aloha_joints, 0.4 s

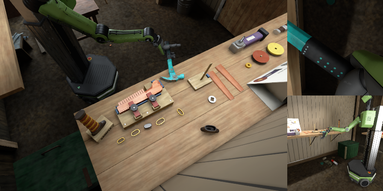R joints 43 -7 54 -50 170, 792 -84 821, 98 20 -9, -8 -5 -100, 96, tips 28 -7 125, 21 110 122, 4 109 125, -12 107 121. Torso joints 615. Base. Camera 688 -826 1623, -7 43 -90, 99 15 -1
[0.759, -0.127, 0.939, -0.869, 2.969, 1.00, 0.028, -0.007, 0.125, 0.021, 0.110, 0.122, 0.004, 0.109, 0.125, -0.012, 0.107, 0.121, 0.615, 0.000, 0.000, 0.000]

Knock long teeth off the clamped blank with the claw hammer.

[0.761, -0.126, 0.933, -0.866, 2.970, 0.29, 0.057, 0.104, 0.074, 0.027, 0.140, 0.101, 0.004, 0.151, 0.104, -0.017, 0.143, 0.100, 0.615, 0.000, 0.000, 0.000]
